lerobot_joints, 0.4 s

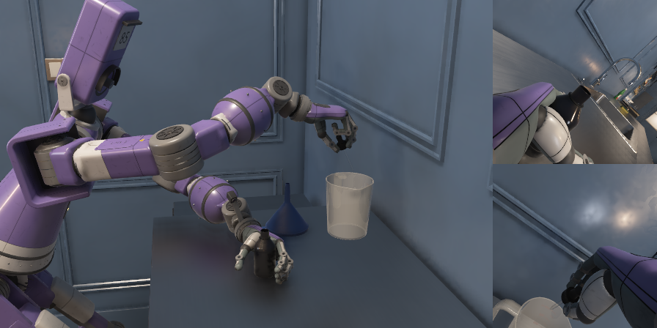R joints 131 37 -82 75 53 -57 46, 746 -183 240, 43 1 -90, 90 1 43, 17, tips 15 29 124, 24 63 126, 6 58 126, -10 43 56. L joints 92 -21 -77 43 123 -15 13, 496 -406 41, -40 -89 -22, -91 41 0, 70, tips 15 -4 125, 21 -89 125, 4 -89 125, -12 -90 122. Torso joints 384. Camera 328 -1382 585, 14 94 -30, 99 -15 -1
{"right_j1.pos": 130.6, "right_j2.pos": 36.7, "right_j3.pos": -82.4, "right_j4.pos": 75.3, "right_j5.pos": 53.3, "right_j6.pos": -57.3, "right_j7.pos": 46.2, "right_grip.pos": 17, "right_thumb_x.pos": 15.1, "right_thumb_y.pos": 28.7, "right_thumb_z.pos": 124.3, "right_index_x.pos": 24.0, "right_index_y.pos": 62.9, "right_index_z.pos": 125.7, "right_middle_x.pos": 5.8, "right_middle_y.pos": 58.0, "right_middle_z.pos": 125.6, "right_ring_x.pos": -9.9, "right_ring_y.pos": 43.0, "right_ring_z.pos": 56.0, "left_j1.pos": 91.7, "left_j2.pos": -21.1, "left_j3.pos": -77.4, "left_j4.pos": 42.7, "left_j5.pos": 123.1, "left_j6.pos": -15.4, "left_j7.pos": 12.9, "left_grip.pos": 73, "left_thumb_x.pos": 14.9, "left_thumb_y.pos": -4.1, "left_thumb_z.pos": 124.5, "left_index_x.pos": 21.0, "left_index_y.pos": -89.5, "left_index_z.pos": 125.2, "left_middle_x.pos": 3.9, "left_middle_y.pos": -89.3, "left_middle_z.pos": 125.2, "left_ring_x.pos": -12.2, "left_ring_y.pos": -90.0, "left_ring_z.pos": 121.9, "t1.pos": 384.1}

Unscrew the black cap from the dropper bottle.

{"right_j1.pos": 130.6, "right_j2.pos": 36.9, "right_j3.pos": -82.4, "right_j4.pos": 75.5, "right_j5.pos": 53.2, "right_j6.pos": -57.3, "right_j7.pos": 46.3, "right_grip.pos": 2, "right_thumb_x.pos": 16.0, "right_thumb_y.pos": 33.9, "right_thumb_z.pos": 123.3, "right_index_x.pos": 23.2, "right_index_y.pos": 58.8, "right_index_z.pos": 124.6, "right_middle_x.pos": 5.8, "right_middle_y.pos": 56.7, "right_middle_z.pos": 124.8, "right_ring_x.pos": -10.0, "right_ring_y.pos": 42.5, "right_ring_z.pos": 57.5, "left_j1.pos": 91.7, "left_j2.pos": -21.1, "left_j3.pos": -77.4, "left_j4.pos": 42.7, "left_j5.pos": 123.1, "left_j6.pos": -15.3, "left_j7.pos": 12.9, "left_grip.pos": 73, "left_thumb_x.pos": 15.2, "left_thumb_y.pos": -3.9, "left_thumb_z.pos": 124.6, "left_index_x.pos": 21.2, "left_index_y.pos": -90.0, "left_index_z.pos": 125.3, "left_middle_x.pos": 3.8, "left_middle_y.pos": -89.2, "left_middle_z.pos": 125.4, "left_ring_x.pos": -12.2, "left_ring_y.pos": -90.2, "left_ring_z.pos": 121.9, "t1.pos": 384.1}
